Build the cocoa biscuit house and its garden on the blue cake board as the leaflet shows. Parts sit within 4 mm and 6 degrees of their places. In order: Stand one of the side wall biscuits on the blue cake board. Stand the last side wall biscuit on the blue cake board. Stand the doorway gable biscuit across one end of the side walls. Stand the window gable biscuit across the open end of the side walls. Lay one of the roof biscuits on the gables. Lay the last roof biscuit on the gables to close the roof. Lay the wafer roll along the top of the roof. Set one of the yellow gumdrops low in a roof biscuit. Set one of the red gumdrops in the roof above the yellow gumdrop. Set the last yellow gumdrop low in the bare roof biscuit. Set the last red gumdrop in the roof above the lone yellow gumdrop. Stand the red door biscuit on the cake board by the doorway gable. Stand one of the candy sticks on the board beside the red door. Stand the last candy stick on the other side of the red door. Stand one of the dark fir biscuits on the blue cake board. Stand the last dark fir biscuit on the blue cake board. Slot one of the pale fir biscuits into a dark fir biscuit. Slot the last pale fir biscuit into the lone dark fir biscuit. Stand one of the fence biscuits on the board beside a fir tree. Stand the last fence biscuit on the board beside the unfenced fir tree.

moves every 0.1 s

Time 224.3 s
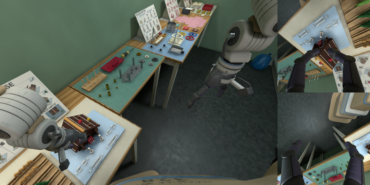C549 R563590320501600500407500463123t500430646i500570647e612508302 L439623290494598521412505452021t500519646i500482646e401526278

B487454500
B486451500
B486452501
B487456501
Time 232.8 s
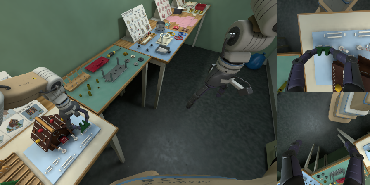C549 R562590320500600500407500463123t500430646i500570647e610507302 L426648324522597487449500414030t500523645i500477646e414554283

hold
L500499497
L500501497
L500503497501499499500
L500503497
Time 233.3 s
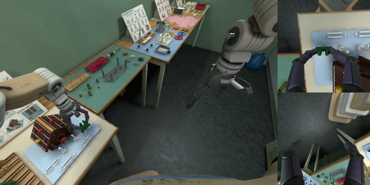C549 R562590320500600500407500463123t500430646i500570647e610507302 L426649324523597487449501414030t500523645i500477646e414554282

L499503497
L499503497
L500503497
L500503497
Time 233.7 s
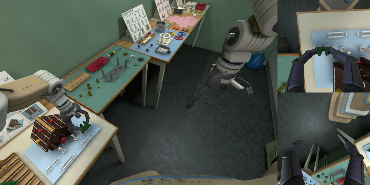C549 R562590320500600500407500463123t500430646i500570647e610507302 L426651324523596488449501414030t500523645i500477646e414556282

L500503497
hold
L500498497
hold
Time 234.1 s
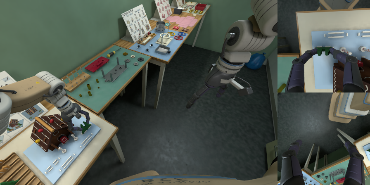C549 R562590320500600500407500463123t500430646i500570647e610507302 L426652324523596488449501414029t500523645i500477646e415557282

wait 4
Lt500492498i500513496
Lt500496499i500506498
Lt500501500i500499500
L500498497t500502500i500497500
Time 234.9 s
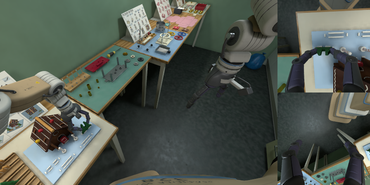C549 R562590320500600500407500463123t500430646i500570647e610507302 L426652324523597488449501414032t500524646i500475646e415557282

Lt500504500i500496500
Lt500509500i500491500
hold
L499498497i500495500
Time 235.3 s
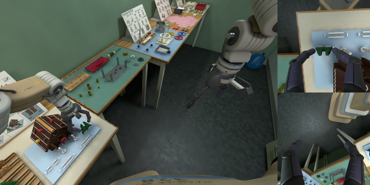C549 R562590320500600500407500463123t500430646i500570647e610507302 L426652324523597488449501414049t500533646i500468646e415557282

hold
hold
hold
L499487497
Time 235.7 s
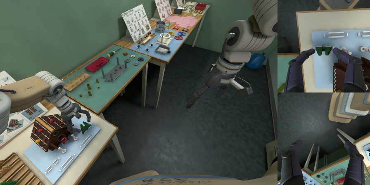C549 R562590320500600500407500463123t500430646i500570647e610507302 L426652324523597488449501414050t500534646i500467646e415557282

L497475495
L495466485
L493463473
L486466461
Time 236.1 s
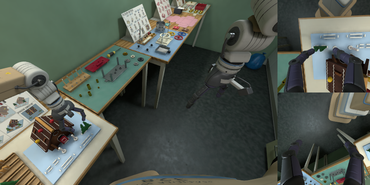C549 R562590320500600500407500463123t500430646i500570647e610507301 L424638317523597489449502414050t500534646i500467646e400547278

L478473451500501500500e445481468
L471482447500501503500
L467488449501500505500
L463492450502500506500
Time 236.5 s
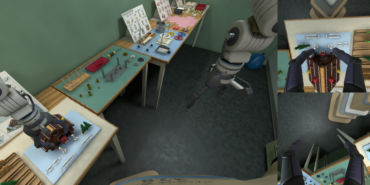C549 R562591320500600500407500463123t500430646i500570647e610508302 L411631297517598492449502414050t500534646i500467646e378541262

L461494453503500507500
L458497455503500508500
L457499457503500508500
L455500458503500507500
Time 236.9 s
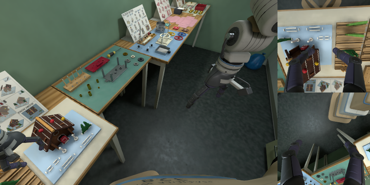C549 R562591320500600500407500463123t500430646i500570647e610508302 L394631279506600497449501414050t500534646i500467646e365540242

L454502460503500507500
L453506462502500505500
L455509465501500503500
L457515469
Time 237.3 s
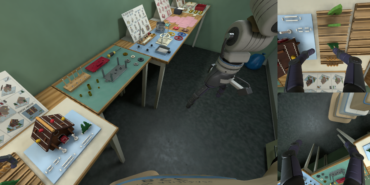C549 R562591321500600500407500463123t500430646i500570647e610508302 L374634264501600500449500414050t500534646i500467646e360541221

L463520474
L476520484
L488517492
L496510497
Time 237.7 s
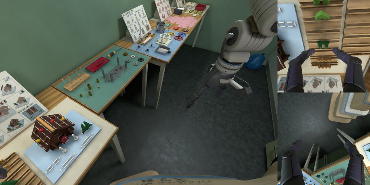C549 R562591321500600500407500463123t500430646i500570647e610508303 L365642258501600500449500414050t500534646i500467646e360543214

hold
hold
hold
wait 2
L502499500
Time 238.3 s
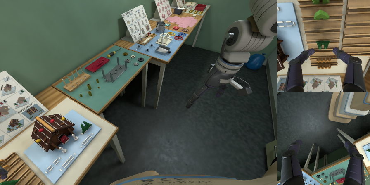C549 R562591321500600500407500463123t500430646i500570647e610508303 L365643258500600500449500414050t500534646i500467646e360543214

L503499502
hold
hold
L501498499
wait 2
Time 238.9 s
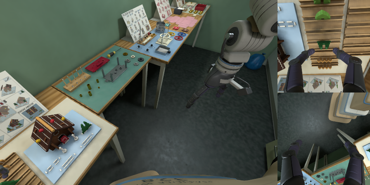C549 R562591321500600500407500463123t500430646i500570647e610508303 L365643259500600500449500414050t500534646i500467646e360543214

L501505499
L502513499
L502517499e500502509
L501516499
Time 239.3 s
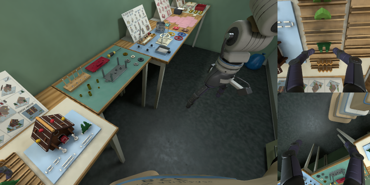C549 R562591321500600500407500463123t500430646i500570647e610508303 L365648259500600500449500414050t500534646i500467646e360544217

L501513499
L501510498
L501506499
hold
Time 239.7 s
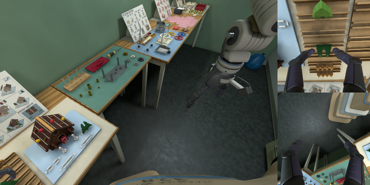C549 R562590321500600500407500463123t500430646i500570647e610507302 L365652259500600500449500414050t500534646i500467646e360545219

hold
Lt500497500i500503500
Lt500489500i500512500
Lt500489500
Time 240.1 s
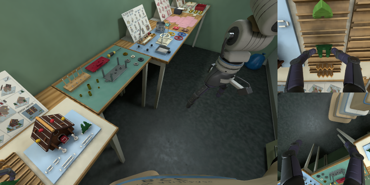C549 R562590321500600500407500463123t500430646i500570647e610507302 L365653259500600500449500414037t500527646i500473647e360545219

Lt500489500i500511500
Lt500498500i500504499
Lt500495498i500510497
L501498499t500492497i500515495
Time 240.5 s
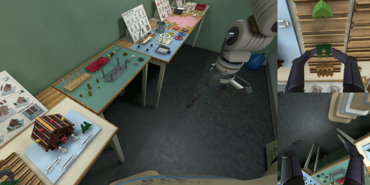C549 R562590321500600500407500463123t500430646i500570647e610507302 L365653259500600500449500414031t500524646i500476647e360545219

L501491499i500514495
L501481499t500490497i500515495
L509475504
L519474510
